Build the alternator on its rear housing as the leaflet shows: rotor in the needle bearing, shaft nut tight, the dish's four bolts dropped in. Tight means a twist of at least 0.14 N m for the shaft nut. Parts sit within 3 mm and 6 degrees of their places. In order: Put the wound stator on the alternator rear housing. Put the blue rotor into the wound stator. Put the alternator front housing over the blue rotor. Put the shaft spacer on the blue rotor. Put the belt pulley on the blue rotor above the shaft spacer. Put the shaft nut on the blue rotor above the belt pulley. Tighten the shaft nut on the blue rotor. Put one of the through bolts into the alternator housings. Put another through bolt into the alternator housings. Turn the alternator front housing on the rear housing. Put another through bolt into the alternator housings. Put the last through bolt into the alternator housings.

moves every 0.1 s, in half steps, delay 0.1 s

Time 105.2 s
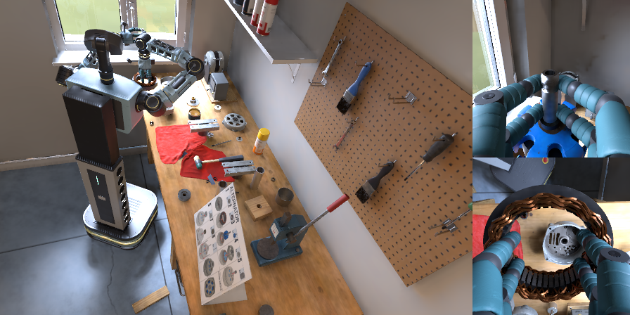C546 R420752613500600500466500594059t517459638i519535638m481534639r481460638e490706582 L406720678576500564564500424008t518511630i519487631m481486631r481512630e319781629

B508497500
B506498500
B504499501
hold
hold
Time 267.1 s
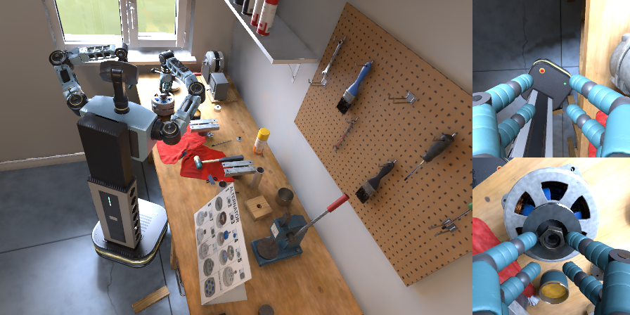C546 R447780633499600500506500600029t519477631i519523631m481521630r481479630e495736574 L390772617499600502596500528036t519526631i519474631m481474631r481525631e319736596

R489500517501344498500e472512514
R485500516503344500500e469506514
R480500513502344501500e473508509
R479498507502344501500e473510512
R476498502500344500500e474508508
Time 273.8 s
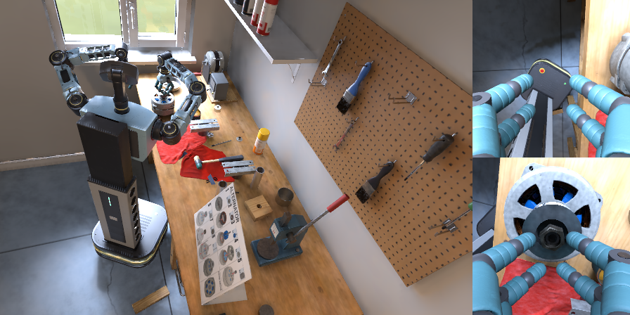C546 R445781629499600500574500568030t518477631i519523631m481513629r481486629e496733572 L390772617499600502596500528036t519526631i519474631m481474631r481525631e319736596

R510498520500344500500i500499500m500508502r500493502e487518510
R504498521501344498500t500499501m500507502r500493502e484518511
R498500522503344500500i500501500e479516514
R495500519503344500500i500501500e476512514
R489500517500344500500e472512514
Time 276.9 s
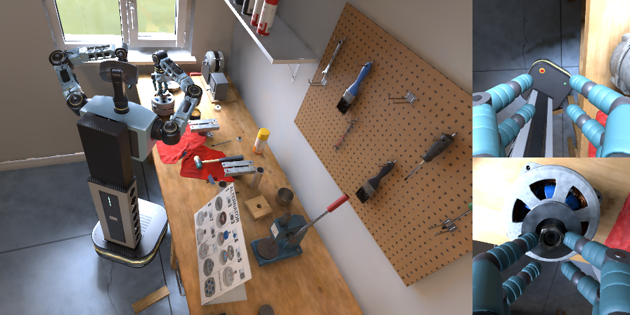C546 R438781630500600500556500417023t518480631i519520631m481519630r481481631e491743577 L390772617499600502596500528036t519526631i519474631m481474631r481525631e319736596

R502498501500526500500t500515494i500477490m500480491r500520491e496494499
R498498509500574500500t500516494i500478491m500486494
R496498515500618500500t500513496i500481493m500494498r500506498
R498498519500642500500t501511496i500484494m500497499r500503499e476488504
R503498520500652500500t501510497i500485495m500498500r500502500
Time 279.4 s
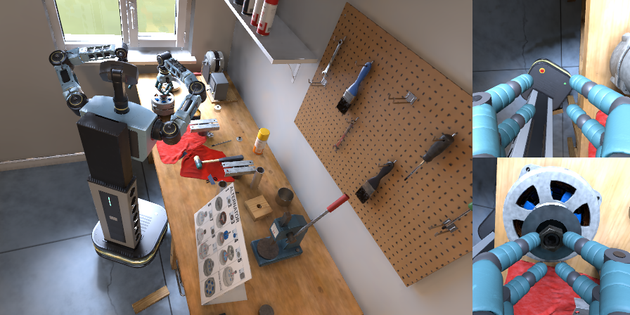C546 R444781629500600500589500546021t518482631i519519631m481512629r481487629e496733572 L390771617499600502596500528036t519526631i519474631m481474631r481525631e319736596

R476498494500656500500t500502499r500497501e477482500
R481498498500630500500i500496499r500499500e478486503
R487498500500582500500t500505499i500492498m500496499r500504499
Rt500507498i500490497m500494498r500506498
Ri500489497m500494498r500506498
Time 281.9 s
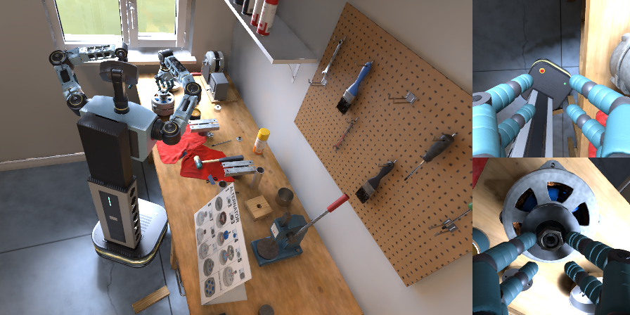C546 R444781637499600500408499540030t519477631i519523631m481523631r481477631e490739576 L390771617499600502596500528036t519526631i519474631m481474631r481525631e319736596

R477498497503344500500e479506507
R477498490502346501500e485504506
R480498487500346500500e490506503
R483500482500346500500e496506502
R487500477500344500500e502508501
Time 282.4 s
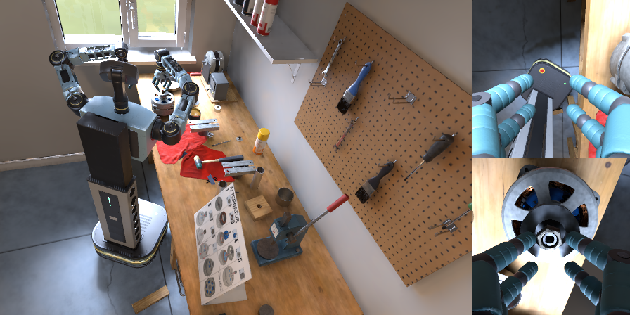C546 R439781636500600500423500436030t519477631i519523631m481523631r481477631e487740577 L390771617499600502596500528036t519526631i519474631m481474631r481525631e319736596

R492500474502344501500e514508498
R496498472502344501500e517508498
R502498471502344501500e520508497
R505498474500352500500e519508495
R506498482500394500500
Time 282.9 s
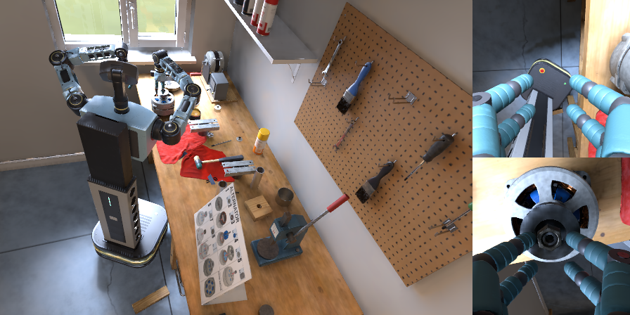C546 R438781632500600500523500403030t519477631i519523631m481523631r481477631e489741577 L390772617499600502596500528036t519526631i519474631m481474631r481525631e319736596

R506500489500442500500
R502500494
hold
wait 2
Rt500505500i500495500m500496500r500505500
hold
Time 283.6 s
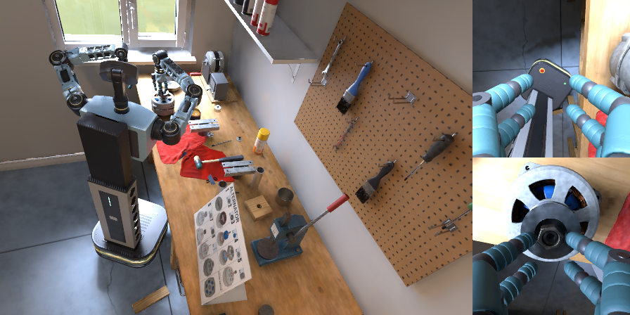C546 R438781630500600500556500417030t519477631i519523631m481523631r481477631e491742577 L390772617499600502596500528036t519526631i519474631m481474631r481525631e319736596

Rt500505500m500496500
Rt500502499i500497499m500497499r500503499
Rt500508496i500488495m500490496r500510496
Rt500513495i500480492m500483493r500517493
R500498500500526500500t500513495r500516493
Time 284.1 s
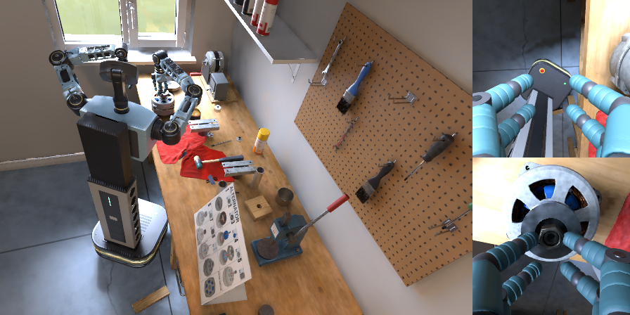C546 R438781630500600500556500417022t519480631i519519631m481517630r481483630e491742577 L390772617499600502596500528036t519526631i519474631m481474631r481525631e319736596

R497498508500572500500t500513495i500480491m500488494r500512494
R496498515500616500500t500514495i500479491m500493497r500507497
R498498519500642500500t500513496i500482493m500495499r500505499e479492504
R504498521500652500500t500512496m500496499r500504499e479490504
R507498521500656500500t500511497i500484494m500497499r500503499e479488504
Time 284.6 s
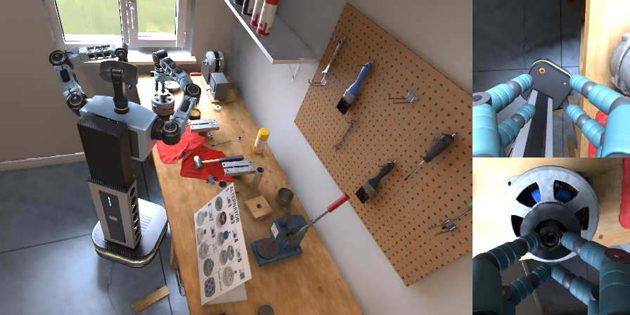C546 R437781632499600500507500400019t519482630i519517630m481506626r481494626e489742577 L390772617499600502596500528036t519526631i519474631m481474631r481525631e319736596

R514498518500656500500t500509498i500485495m500499500r500501500e485490503
R518498516500656500500t500508498i500487496m500500501r500500501
R521498512500656500500t500507498i500489496m500502501r500498501
R524498506500656500500t500506498i500491497m500503501r500497501
R524498501500656500500t500504499i500493498m500505502r500495502e510494497
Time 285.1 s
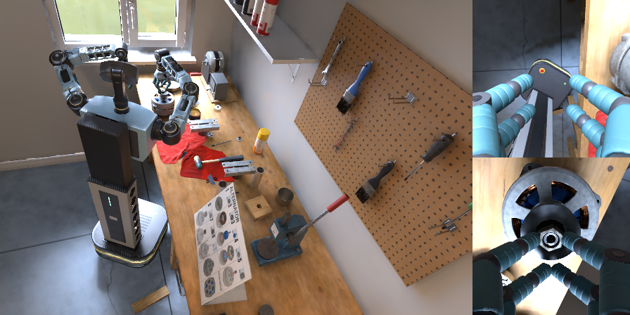C546 R440781637499600500414499449020t518482631i519518631m481507627r481493628e487740577 L390772617499600502596500528036t519526631i519474631m481474631r481525631e319736596

R526498495498656499500t500503499i500495498m500506502r500494502e516494492
R525498491498656499500i500496499m500506502r500494502e516490492
R524498486500656500500e522492492
R521498483500656500500i500494498m500501500r500499500e523492490
R517498478500656500500t501505499i500492497m500497499r500503499e523490490
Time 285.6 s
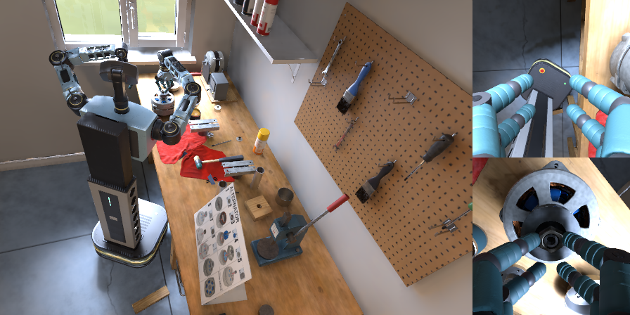C546 R445781637500600500416500554020t518482631i519518631m481514630r481486630e490738576 L390772617499600502596500528036t519526631i519474631m481474631r481525631e319736596

R512498474500656500500t501506498i499490496m500495498r500505498e523490490
R506498472500654500500i499489496r500505498e520490490
R501498473499654502500i499490497r500503499e516488489
R496498472499656502500t500505499i499491497m500499500r500501500e509484492
R492498474499656502500i499492498m500501501r500499501
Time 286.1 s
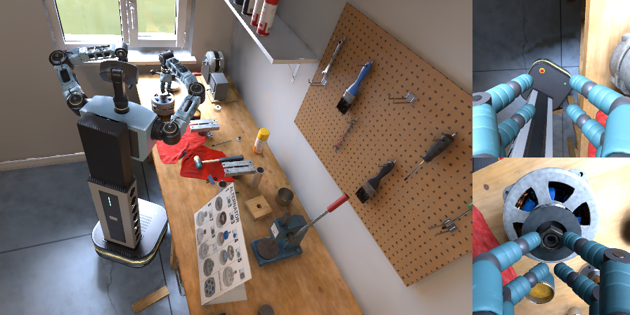C546 R446781632500600500510500599019t519482631i519518631m481510628r481490628e495736574 L390772617499600502596500528036t519526631i519474631m481474631r481525631e319736596

R487498477500656500500t500504499i499493498m500502501r500498501
R482498481500656500500t500503499i499494498m500503501r500497501
R479498484500656500500t500502499i499495498m500504501r500496501e488482499
R477498490499656502500t500502500i499496499m500504501r500495501e483480499
R478498496500656500500t500501500m500504501e477478500
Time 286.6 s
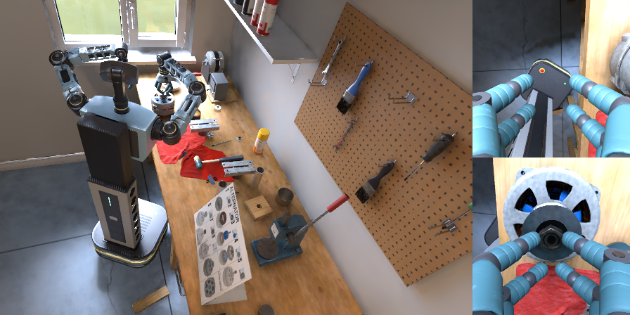C546 R444781628500600500594500535020t519482631i519518631m481512629r481488629e496733572 L390772617499600502596500528036t519526631i519474631m481474631r481525631e319736596

R481498498500630500500t500504499i499493498m500499500r500501500e478484503
R487498500500582500500t500505498i499492497r500503499
Rt500506498m500496499r500504499
R500498497
Rt500505499i499492498m500499500r500501500
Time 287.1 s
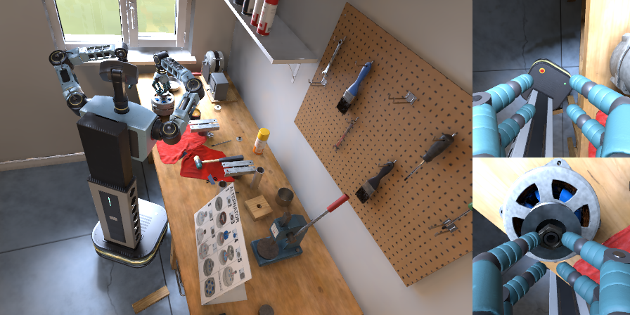C546 R440781629500600500591500458020t519482631i519518631m481513629r481487629e492730572 L390772617499600502596500528036t519526631i519474631m481474631r481525631e319736596

Rt500504499
R502498497500492500500t500503499i500495499r500499500
R509498495500452500500t500501500i500498500
R515498494500404500500t500499500i500501500m500501500
R522500494502368501500t500497500i500503500m500503500r500497500e520520500
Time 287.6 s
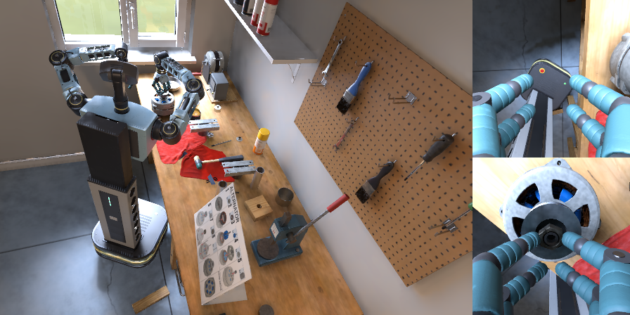C546 R440781628500600500593500464021t519482631i519519631m481512629r481488629e493730572 L390772617499600502596500528036t519526631i519474631m481474631r481525631e319736596

R526500500502352501500t500496500i500504499m500505500r500496500e517518501
R526500505502346501500m500504500r500496500e513520503
R523498510500344500500i500502499e505516504
R519500515500344500500i500500499m500504501r500496501
R515500517500344500500i500500501m500505501r500495501
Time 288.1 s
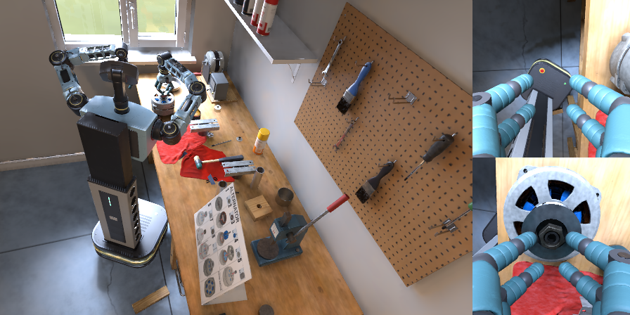C546 R445781629500600500581500559029t519478631i519523631m481516629r481484629e496734572 L390772617499600502596500528036t519526631i519474631m481474631r481525631e319736596

R510500520500344500500i500500501r500495502
R504500521502344501500m500504501r500496501e483514512
R498498522502344501500r500497501e479510511
R494498521502344501500m500502501e476510512
R489498517503344500500e471510515
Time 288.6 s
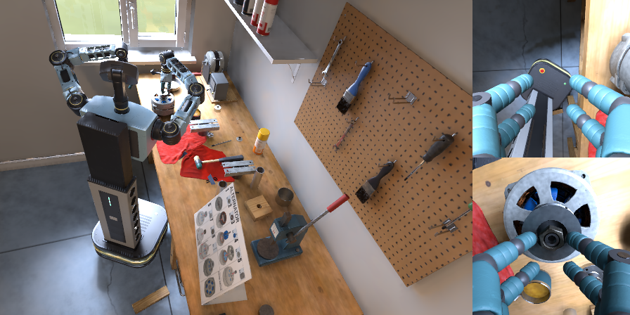C546 R447781634499600499483500599030t519477631i519523631m481522631r481478631e494737574 L390771617499600502596500528036t519526631i519474631m481474631r481525631e319736596

R486500515503344500500e472512514
R481500511503344500500e469508514
R479500507500346500500e473510509
R476500502500346500500e474508508
R477498497500344500500e478506506
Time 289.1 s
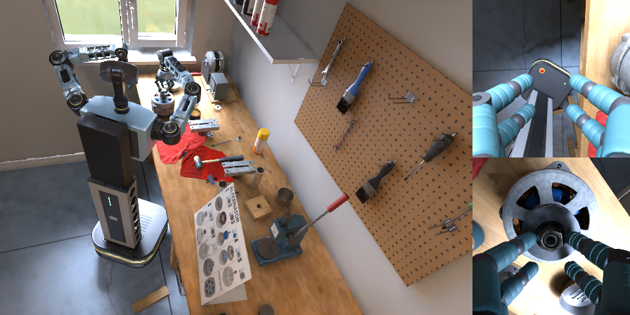C546 R443781637500600500404500529030t519477631i519523631m481523631r481478631e489739577 L390772617499600502596500528036t519526631i519474631m481474631r481525631e319736596

R477498490502344501500e485504506
R480498487502344501500
R482500481502344501500
R487500477503344500500
R492500474502344501500e510504500
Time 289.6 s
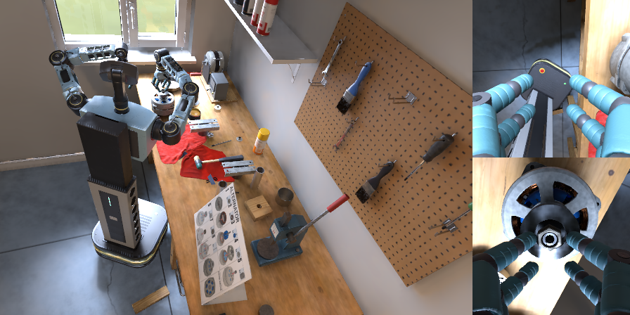C546 R439781636500600499431499428030t519477631i519523631m481523631r481478631e486740578 L390771617499600502596500528036t519526631i519474631m481474631r481525631e319736596

R498498473502346501500
R501498473500346500500
R505498474500352500500
R505500481500394500500
R506500489500440500500
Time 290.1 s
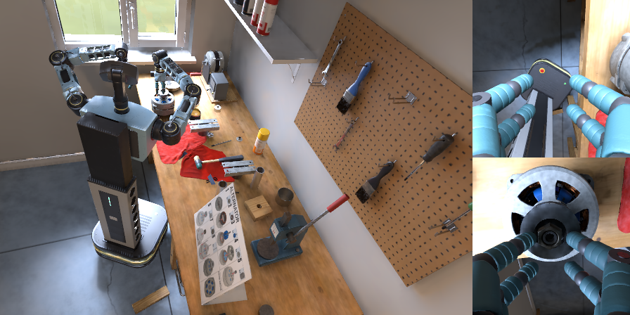C546 R438781631500600500533500406030t519477631i519523631m481523631r481478631e490742577 L390772617499600502596500528036t519526631i519474631m481474631r481525631e319736596

hold
hold
R501498496
hold
hold
Rt500505500i500494500m500495500r500504500
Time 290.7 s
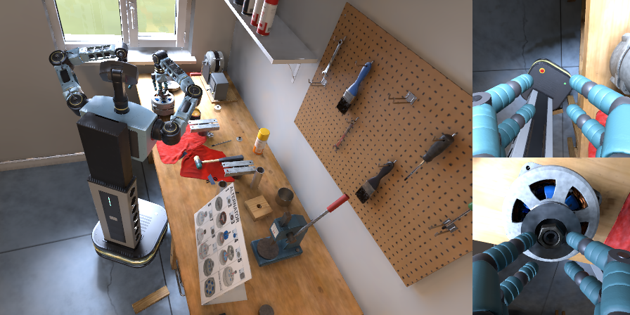C546 R438781630500600500556500417030t519477631i519523631m481523631r481478631e491743577 L390772617499600502596500528036t519526631i519474631m481474631r481525631e319736596

hold
Rr500505500
Rt500505498i500493497m500493497r500507498
Rt500510495i500484493m500485493r500514494
Rt500512495i500482492m500484493r500515493
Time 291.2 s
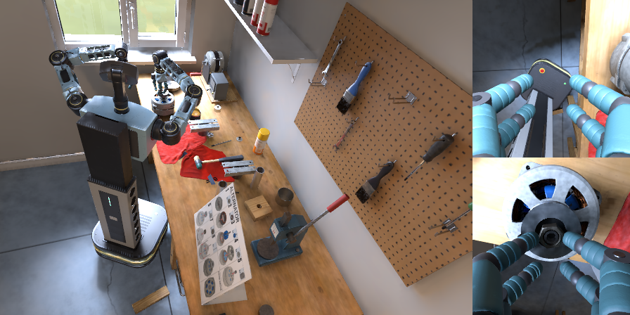C546 R438781630500600500556500417022t519480631i519519631m481516630r481484630e491743577 L390772617499600502596500528036t519526631i519474631m481474631r481525631e319736596

R500498500500526500500t500510496i500485494m500490496r500509496e494494501
R497498508500574500500t500513496i500482493m500493498r500507498
R496498515500618500500
R498498519500644500500r500505499e480492503
R504498521500652500500t500510497i500485494m500497499r500503499e480490503
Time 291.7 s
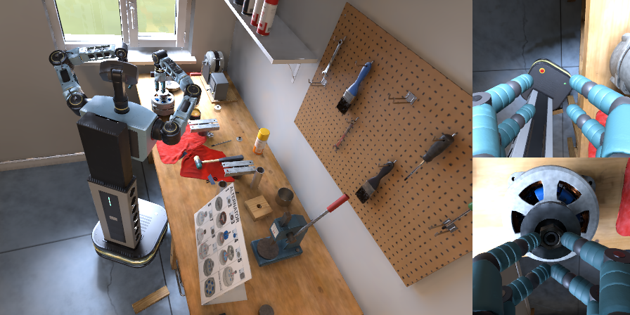C546 R437781632500600500518500402019t519482630i519518630m481506626r481493627e489742577 L390772617499600502596500528036t519526631i519474631m481474631r481525631e319736596

R508498519500654500500t500508498i500487496m500499500r500501500e483490502
R514498518500656500500t500507498i500489496m500501500r500499500e486490502
R519498515500656500500t500506498i500491497m500503501r500497501
R521498512500656500500t500505499i500493498m500504502r500496502
R524498506501656498500m500504502r500496502
